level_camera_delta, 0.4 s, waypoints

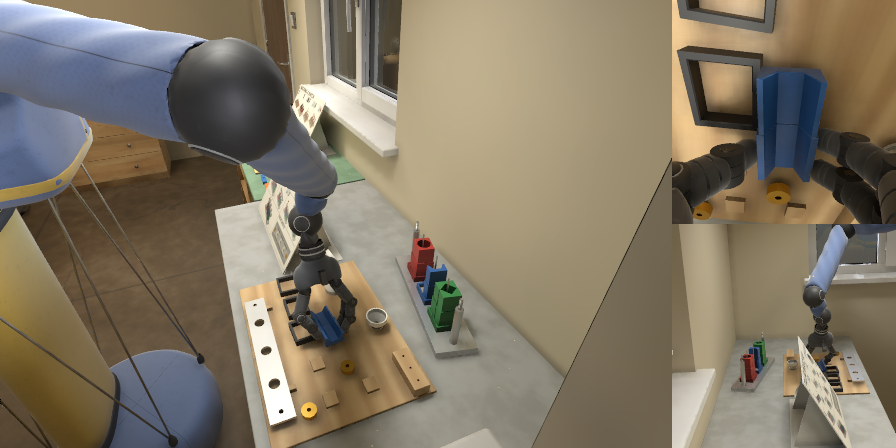R -43 684 609, 16 93 -34, 91 0 42, 43, tips 0 -32 176, 15 33 178, -15 34 178. Base. Camera 1471, -2 54 84, 100 4 0

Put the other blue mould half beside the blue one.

R505469496526523514485t500515495i500487497m500488497 B500500500
